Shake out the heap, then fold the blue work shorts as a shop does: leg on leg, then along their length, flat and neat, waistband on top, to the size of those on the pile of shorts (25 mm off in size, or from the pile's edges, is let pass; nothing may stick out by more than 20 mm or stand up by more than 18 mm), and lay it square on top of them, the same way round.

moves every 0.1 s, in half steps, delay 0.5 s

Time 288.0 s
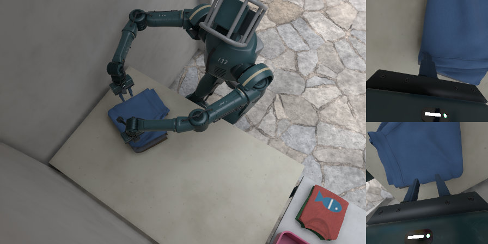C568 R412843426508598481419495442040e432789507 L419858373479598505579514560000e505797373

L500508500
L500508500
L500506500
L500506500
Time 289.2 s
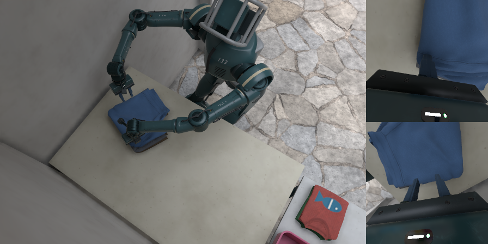C568 R412843426508598481419495442040e432789507 L419863373479598505579514560000e505800373

L500510500
L502510500
L502512500
hold
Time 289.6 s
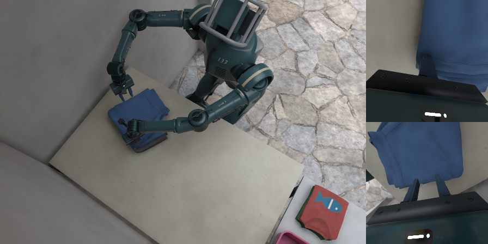C568 R413843426508598481419495442040e432789507 L419864373479598505579514560000e505801374

hold
hold
hold
hold
L500506500
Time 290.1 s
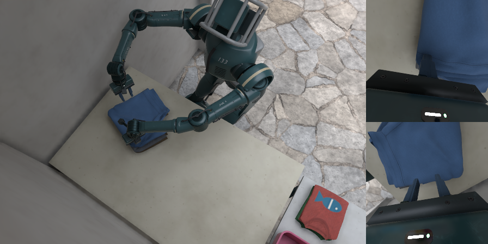C568 R413843426508598481419495442040e432789507 L419864373479598505579514560000e505801374

L500498500500500500510
L500488498500500500508
L500478498500500500510
L500470500
L500468500502500500517
L500468500504502500500
L502472502506502500532
L504472504508500500500
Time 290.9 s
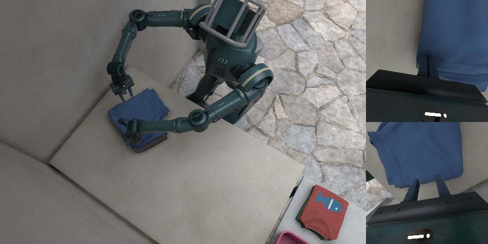C568 R412843426508598481419495442040e432789507 L419863373479598504579514560006e505799373

L506470508510500500539
L508470510512502500500
L508472514512502502540
L510474514510500502536
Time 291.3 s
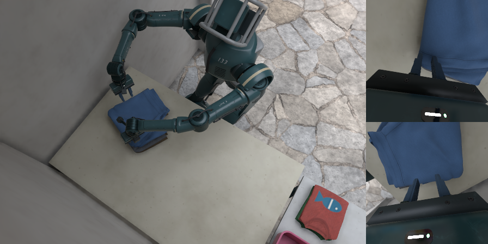C568 R412843426508598481419495442040e432789507 L419856373479598506579513560031e506796372

L512474514510500502538
L512478512508502500500
L508484510506502500500
L504492506504500500500
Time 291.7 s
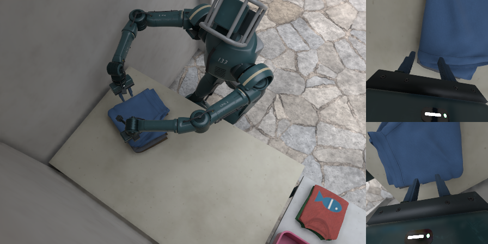C568 R412843426508598481419495442040e432789507 L421849375478597515580509560071e508794369

hold
hold
hold
hold
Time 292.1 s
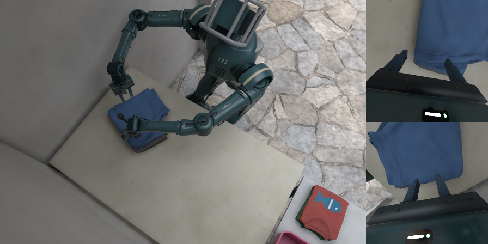C568 R412843426508598481419495442040e432789507 L423845377478595520580506560103e510793365

hold
L500502502
hold
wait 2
L506500504500500500492
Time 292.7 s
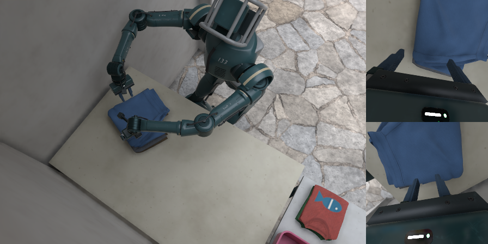C568 R412843426508598481419495442040e432789507 L423844378478595521580505560109e511793365

L516498512500500500474
L528496520
L536496524500500500468
L540496527
L542496529500500500469
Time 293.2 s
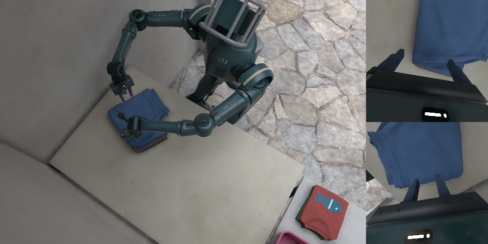C568 R412843426508598481419495442040e432789507 L424845378478595521580505560107e511793365

L540496529
L538496526500500500478
L530496522
L522498516
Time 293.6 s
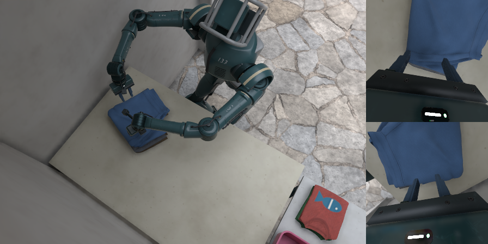C568 R412843426508598481419495442040e432789507 L430844383478595521580506560071e517792358

L512500508
hold
hold
hold
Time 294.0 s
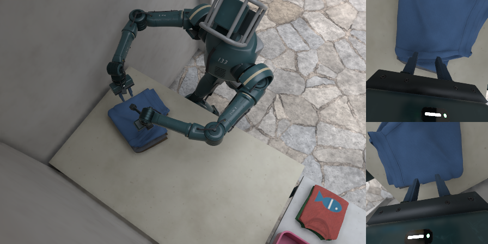C568 R412843426508598481419495442040e432789507 L439843389477595520580506560040e522791354

B497500500
B488500500
L502498502 B474500500
B460500500
B449500500
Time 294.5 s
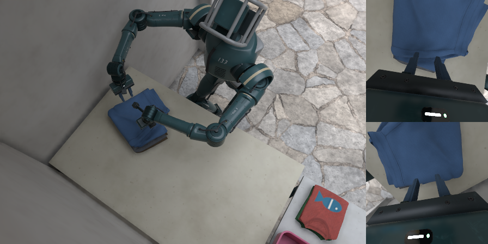C568 R412843426508598481419495442040e432789507 L440843390477595520580506560040e523790353

B441500499
B437500499
B435500500
B437500500
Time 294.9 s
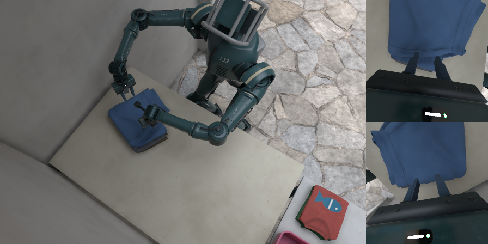C568 R418843429508598481419496442040e440789512 L445843394478595521580505560040e531790358

B443500500
B452500499
B463500500
B475500500
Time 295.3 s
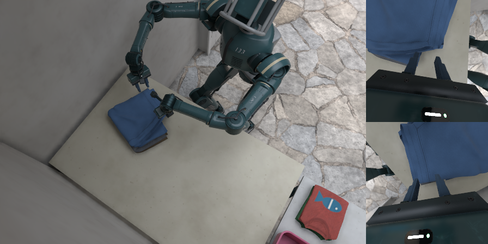C568 R439843443508598481418495442040e461789527 L466843407478595521580506560040e552790372

hold
hold
hold
hold
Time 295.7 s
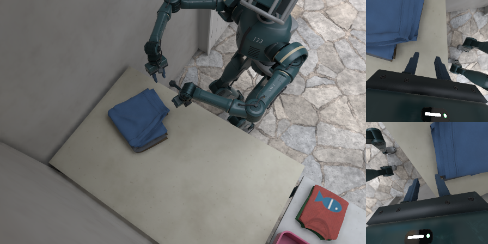C568 R460843457507598481418495442040e479789538 L487843421477595520580506560040e570790384

hold
hold
hold
R496504498496500502495 L494504500498498504495
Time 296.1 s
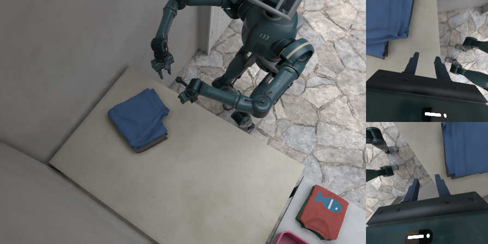C568 R462843458508598481418495442040e481789540 L489843422478595521580506560040e572790385

R490508496494502506484 L486508500496498508485
R482516494490504510500 L478516500496496512500
R480520492486504512474 L472520500494494514483
R478520490484504512500 L468522498492494516500
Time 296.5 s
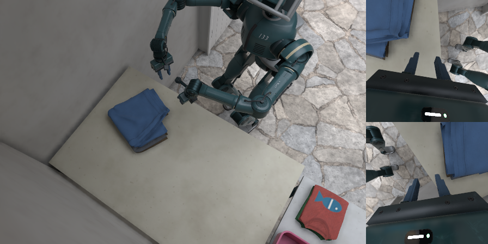C568 R462843458508598481418495442040e481789540 L489843422478595521580506560040e572790385

R476518490486504512467 L468518500492494518491
R476520490486504512500 L468520498494494518500
R478520492486504514473 L470520498494494516494
R480516494486504512500 L474516498494494514500
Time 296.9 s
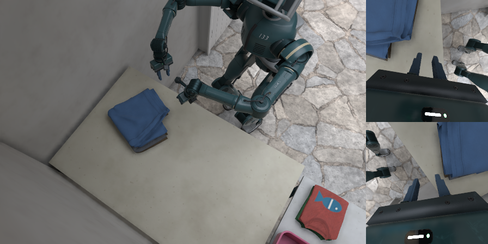C568 R459845457502597476418488444040e481790542 L486845422471594517578512562021e571792385

R486512494490502508500 L482510500496496510500
L492506500498498506500
L496502500
hold
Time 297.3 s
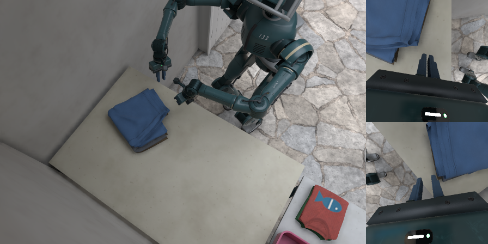C568 R454850455492593464418473449009e481794546 L478850421458590510572526564000e570794387

L500500500
hold
hold
hold
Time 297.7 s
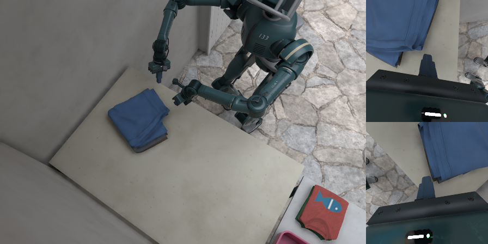C568 R452852454488591460419468451000e481795547 L476852422454588507569531565000e569795387

L500500498
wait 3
R498508500502500498500 L498506500500502498500
R498516498502500494500 L496516502502502494500
R498526498504498492500 L494526504504504490500
R496530496506496490500 L492532504506504488500
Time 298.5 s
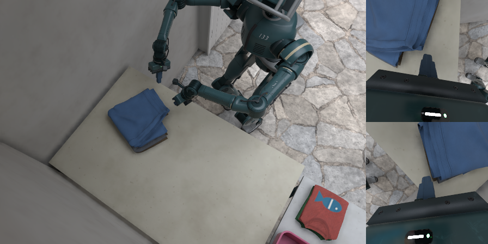C568 R452852454488591460419468451000e481795547 L476852421454588507569531565000e569795387

R496534496508496488500 L490534506506506488500
R496534496508496488500 L492536506508506488500
R496534498508496488500 L492536504508504488500
R496532498508496488500 L492534504506504490500
R496528498506496490500 L492528504504504492500
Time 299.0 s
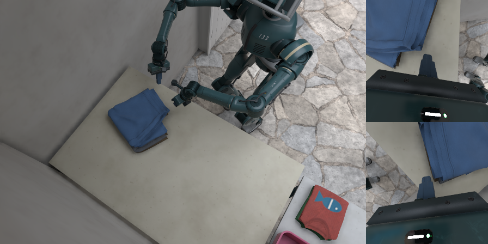C568 R452856454494593463418474449000e481797544 L474856422459591511573525564000e567797390

R498518498504498494500 L496520504504504492500
R500510500 L498510502
hold
hold
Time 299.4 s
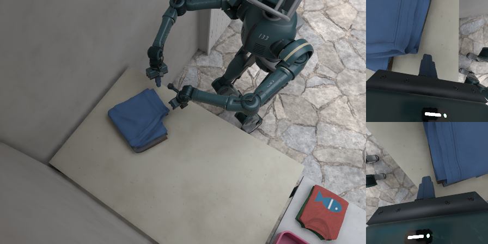C568 R451863453503595469417485446000e482801537 L473864423468593517577515562000e562802395

hold
hold
hold
R498500498
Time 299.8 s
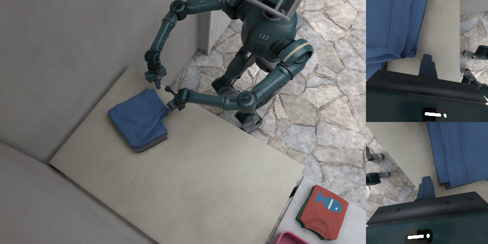C568 R450866453506595471418488445000e482802534 L472866423471594520578511561000e561804398

hold
R498500498
hold
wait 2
L498500498
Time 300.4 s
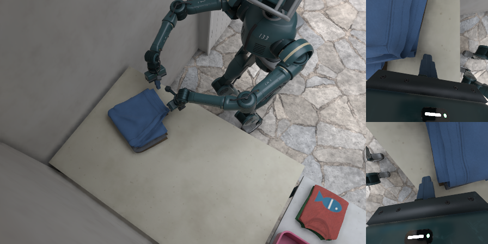C568 R450866453506595471417488445000e482802534 L472866423471594520578511561000e561804397

R496500498 L496500496
R494500494 L494500496
R492500494 L492500496
R492500494 L490500494
R490500494 L492500494
R490500494 L492500494
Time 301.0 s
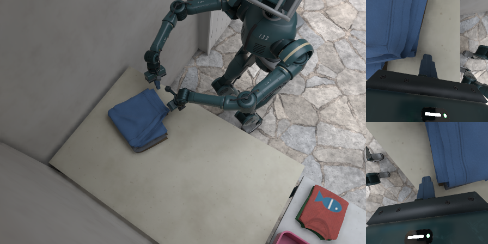C568 R450866453506595471418488445000e482802534 L472866423471594520578511561000e560804398

R492500494 L492500496
R492500494 L490500494
R490500494502498500500 L490500494
R490500492 L492500494
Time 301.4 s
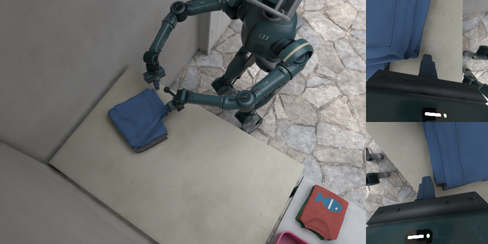C568 R448866451506595471418488445000e482802531 L470866422471594520578511561000e559804399

R490498492500500500500 L492500494
R492498494 L492500494
R492500494 L490500494
R490500492 L490500494
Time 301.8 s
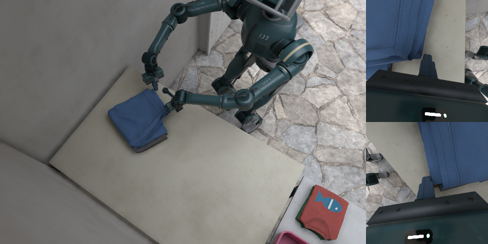C568 R446866450506595471418488445000e483802528 L468866421471594520578511561000e558805401

R490500492 L492500494
R494500494 L494500494
R496500498 L496500496
R496500498 L496500498500498500500
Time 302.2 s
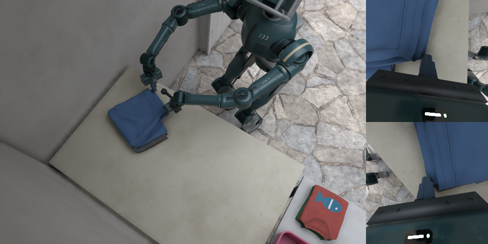C568 R444866448507596471418489444000e484803525 L466866419471594520578511561000e556805404

hold
hold
hold
R506500504 L504500504
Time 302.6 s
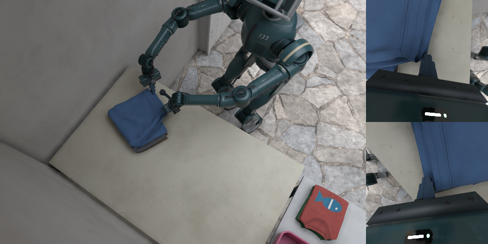C568 R443866447507596471418489444000e484803522 L465866418471594520578511561000e555805405

R512500510 L510500508
R518498514 L518498512
R520494516 L522496514498500502500
R520492516500500502500 L520494512
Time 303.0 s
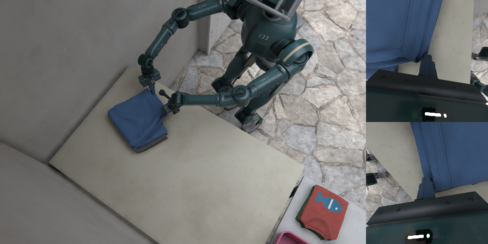C568 R443866447506596471418489444000e484803522 L465866418471594520578511562000e555805406

R518490514498500504500 L518492510498500504500
R516488512496502506500 L516488506498498506500
R514486510494504508500 L516486504496496508500
R512482508494504508500 L514482502494496510500
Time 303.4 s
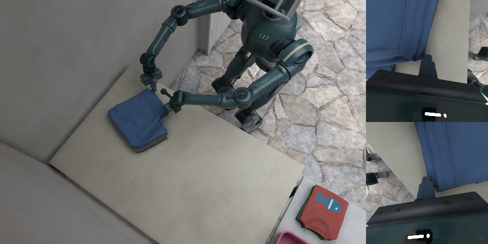C568 R446865450506596471418489444000e483802528 L468866420471594519578512562000e558804401

R510478508494502508500 L512478504494496510500
R510474506494502510500 L512472502496496510500
R510474506492504510500 L512470500496496510500
R506472504492504510500 L512468496494496510500
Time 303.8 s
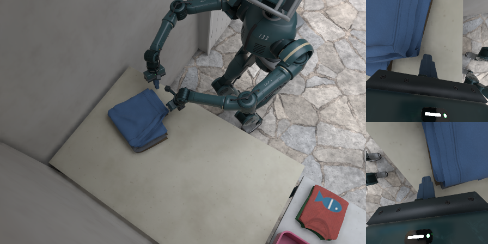C568 R450862452501595468418482446000e482800536 L472863422466593516576518563000e562802395

R504468504494502508500e500478522 L510466496494496510500
R504472502496502508500 L506470496496498508500
R502480500496502506500 L504478496496498504500
L502488498498498502500
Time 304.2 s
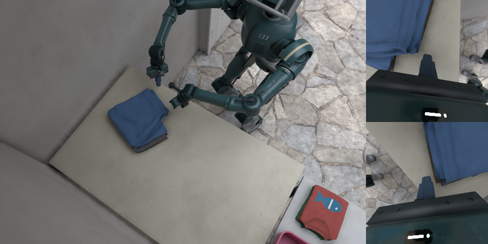C568 R452857454493593463418474449000e481798543 L474858422458590511572526564000e566799390

R498496500
hold
hold
R508492512500500500510 L486500494
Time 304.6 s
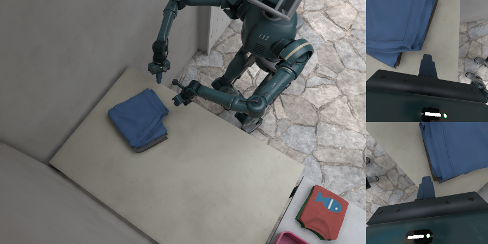C568 R452852454488591461419468451000e481794547 L476852421454588507570531565000e569795387

R516482524500500500519 L472500488498502496500
R522472536 L458502483496502494500
R525470542500500500519 L452504481496502492500
R525472540 L454506479494500492500
R524474534502500498515 L460506481494500492500
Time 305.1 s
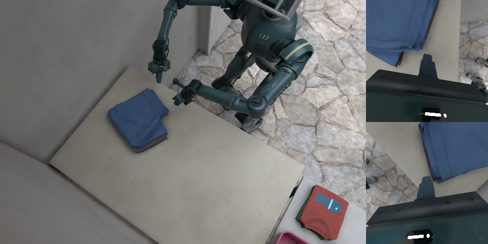C568 R452852454488591460419468451000e481794548 L476852421454588507569531565000e569795388

R518478528 L468508486494500494500
R514484522500500500511 L476510490496502494500
R508492512 L486516494496502494500
R504496506 L494520496496500496500
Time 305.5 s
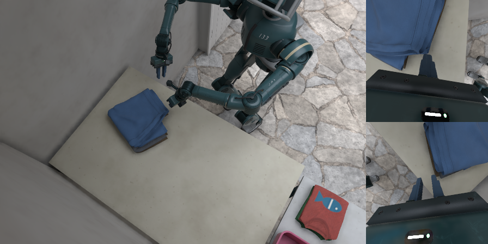C568 R457846462488591460419468451031e483791557 L467852418458591505572529563000e561796396

L500526498
L500524500
L500516500500500500500
hold
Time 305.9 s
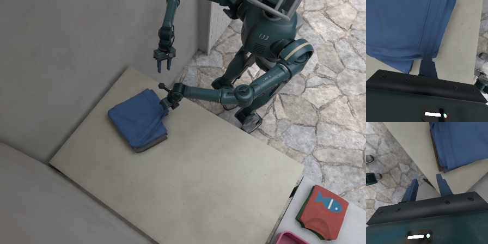C568 R460842468488591460419468452050e484790562 L460855415463593503574527562000e555797404

hold
hold
L500502500
L500506500
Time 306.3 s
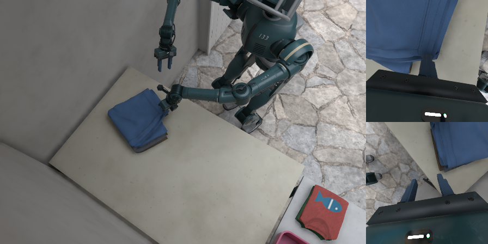C568 R461842468488591460419468451050e484790563 L460859415464593501574528562000e554799406

L500508500
L500508500
L500508500
L500510500
L500510500
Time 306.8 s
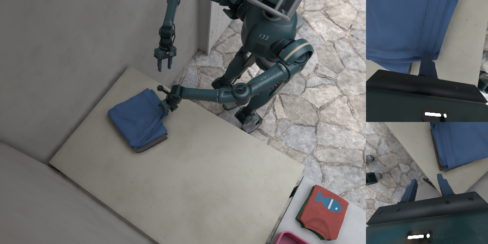C568 R461842468488591460419468451050e484790563 L460860415464593501574527562000e554800406

L500510500
L500508500
L500508500
L500508500
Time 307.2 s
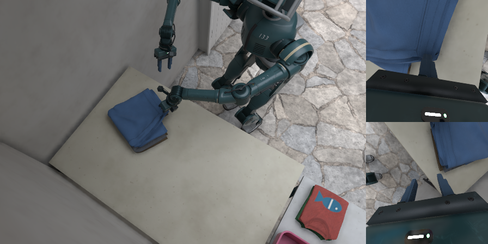C568 R461842468488591460419468451050e484790563 L460862415464593501574527562000e554801406

L500508500
L500508500
L500508500
L500508500
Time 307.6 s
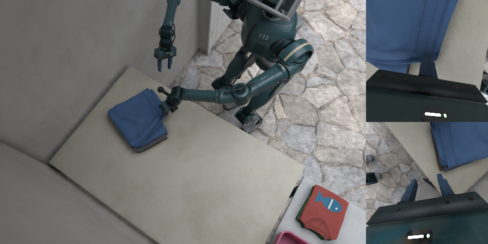C568 R461842468488591460419468451050e484790563 L460863415464593501574527562000e554802407

L500508500
L500510500
hold
L502512500
